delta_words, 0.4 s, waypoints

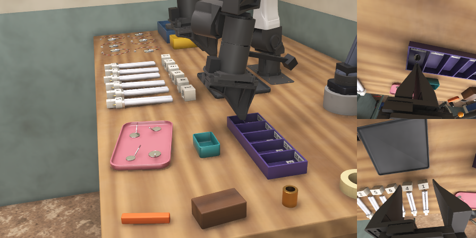R 64 251 998, 3 100 0, 25 0 -97, 75. L 116 333 768, -19 98 -4, 19 -1 -98, 2. Camera 368, -2 40 92, 100 5 0

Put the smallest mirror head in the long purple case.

R right 0 tipaway 1 L left 2 down 14 away 2 ccw 1 close 2
